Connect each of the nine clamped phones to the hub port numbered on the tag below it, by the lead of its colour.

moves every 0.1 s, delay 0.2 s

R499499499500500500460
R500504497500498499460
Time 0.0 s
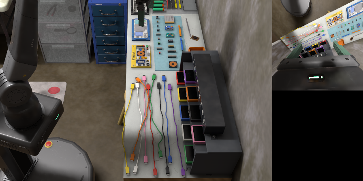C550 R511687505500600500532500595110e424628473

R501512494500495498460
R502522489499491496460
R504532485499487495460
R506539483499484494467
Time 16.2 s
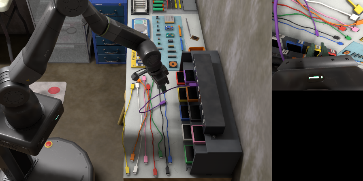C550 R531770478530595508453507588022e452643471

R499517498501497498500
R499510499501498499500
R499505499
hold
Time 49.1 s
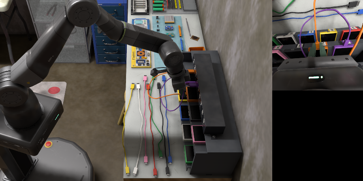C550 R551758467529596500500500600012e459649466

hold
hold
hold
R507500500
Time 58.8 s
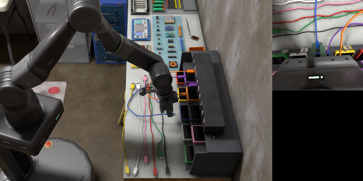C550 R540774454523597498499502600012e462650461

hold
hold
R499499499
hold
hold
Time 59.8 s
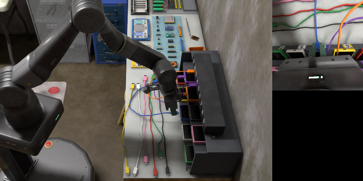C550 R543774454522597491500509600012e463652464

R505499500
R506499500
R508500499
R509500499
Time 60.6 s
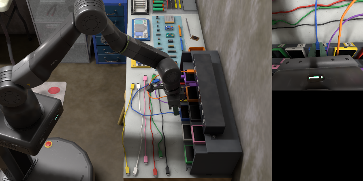C550 R545774454520598491500509600012e465655464

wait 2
R507500499
R503500499
R500500499
R498500499
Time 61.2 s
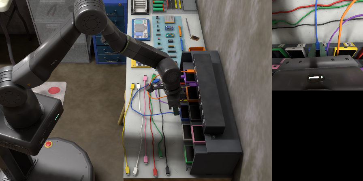C550 R545774454521597491500509600012e465654464

hold
hold
R498500499500500500510
hold
hold
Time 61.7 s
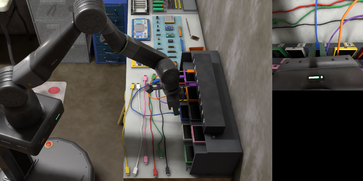C550 R545774454523597491499509600012e464653464

hold
hold
hold
R496489501
R492478502501499500500
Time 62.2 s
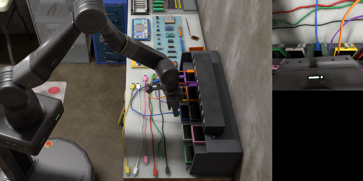C550 R544774454522597491500509600022e464653464

R487465503501497500500
R485455504501494500500
R484449509501493501500
R484450515501493501500
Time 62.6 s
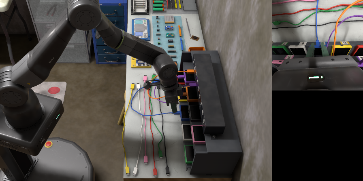C550 R540760456523597493495508600022e455644463

R486454524501493501500
R486459532501493501500
R487468540501493501500
R488477546502493501500
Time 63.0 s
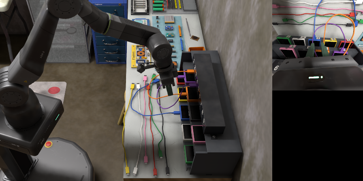C550 R535742464522597496485507599022e442635464

R490488550502493502500
R490497552501493502500
R491509551501493501500
R491520548502493501500
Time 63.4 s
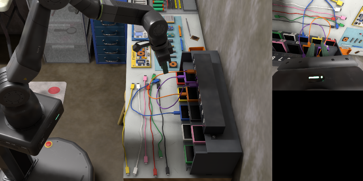C550 R530734488520598501473505596022e437634471

R493532541502492501500
R494540533501492501500
R495546523501493501500
R497549514502493501500
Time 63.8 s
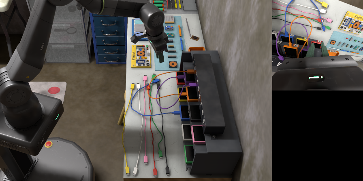C550 R527745505519598504464503593022e442639481

R498548507502493501500
R499544503501494501500
R499536501501495500500
R499528499501496500500
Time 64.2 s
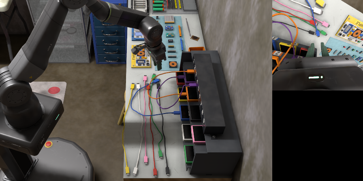C550 R527766511516598508454501589022e451649487

R498518499
R498511499500499500500
R499505500
R499502499
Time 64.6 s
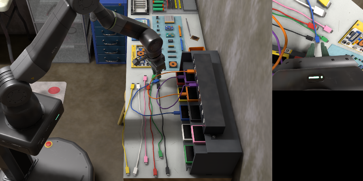C550 R526778511515598509450500586022e455653489

hold
R499499499
hold
hold
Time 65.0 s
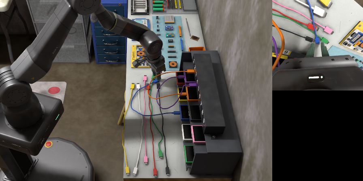C550 R527779511515598509450500586022e455654489

R504500503499499502503
R508503507498497504500
R510510508498495505500
R509515506497494506500
R504515503497495505500
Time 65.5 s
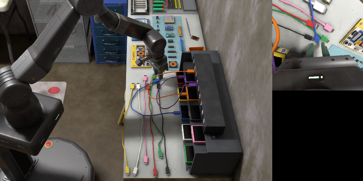C550 R530781513510599507446499584025e459659491

R499511500498497504500
R493505495
R490501492
R489499492
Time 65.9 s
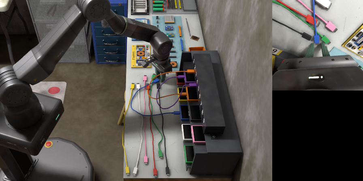C550 R529786513503600504442498581025e463664493

R490499493
R493499496
hold
hold
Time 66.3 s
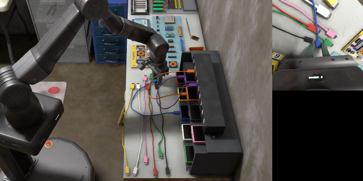C550 R526786511503600504442498581025e461662492

R500499499500500500475
hold
R499499499
hold
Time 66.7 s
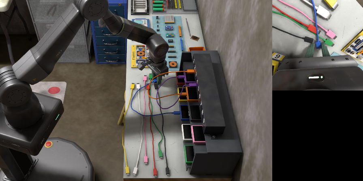C550 R526786511503600504442498581025e461662492

hold
hold
hold
hold
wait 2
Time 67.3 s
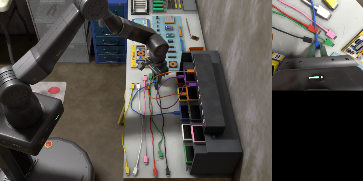C550 R526786511503600504442498581015e461662492

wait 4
R499490499
R500479499500502499500
R501465498501507498500
R503455496501512498500
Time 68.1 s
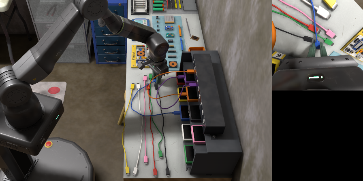C550 R527781511504600504444499583015e460659491

R506449493501515498500
R509449490501515498500
R512450487501515497500
R516453484500515497500
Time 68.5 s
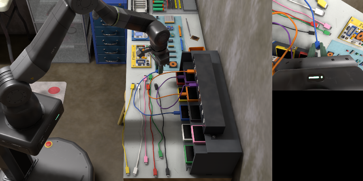C550 R530759507508600505464499593015e452649485

R521456481500516497500
R525461479500516497500
R530469478500515497500
R534479478500514497500
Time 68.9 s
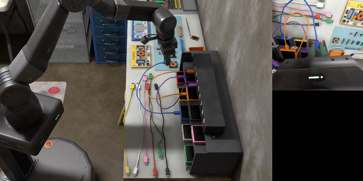C550 R539743500513599503484500599015e450644479

R531493483500511498500
R524504490500508498500
R516509496
R509508499500501499500
